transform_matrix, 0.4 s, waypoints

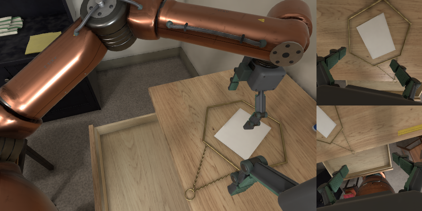R 584 -74 1042, 0 0 -100, 0 -100 0, 138. L 793 229 876, -1 0 -100, -23 -97 0, 138. Camera 457 -33 1333, 17 59 -79, 96 -28 -1
right matrix: 1.000 0.000 -0.001 0.584 0.000 -1.000 -0.001 -0.074 -0.001 0.001 -1.000 1.042; gripper: 0.138
left matrix: 0.973 -0.230 -0.012 0.793 -0.230 -0.973 0.001 0.229 -0.012 0.002 -1.000 0.876; gripper: 0.138

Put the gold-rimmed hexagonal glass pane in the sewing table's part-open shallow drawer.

right matrix: 1.000 0.001 -0.001 0.584 0.001 -1.000 0.001 -0.074 -0.001 -0.001 -1.000 1.042
left matrix: 0.958 -0.288 0.001 0.830 -0.288 -0.958 0.005 0.194 0.000 -0.005 -1.000 0.795
